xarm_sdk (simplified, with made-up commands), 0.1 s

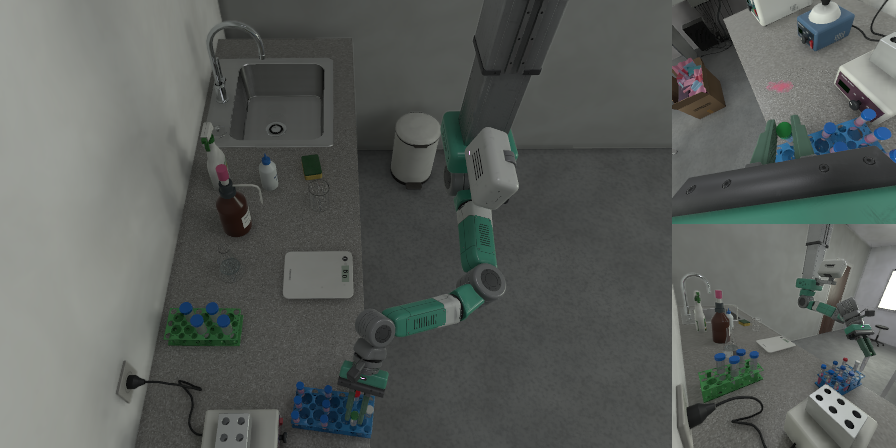R 671 -357 1083, 73 -22 -65, -29 -96 0, 20. Base. Camera 974 -404 2329, -57 1 -82, 1 100 0
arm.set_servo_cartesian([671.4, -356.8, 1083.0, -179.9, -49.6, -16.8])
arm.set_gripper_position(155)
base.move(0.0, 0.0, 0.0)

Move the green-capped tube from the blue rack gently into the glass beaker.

arm.set_servo_cartesian([671.4, -356.8, 1115.0, -180.0, -49.6, -16.7])
arm.set_gripper_position(108)
base.move(0.0, -0.1, 0.0)
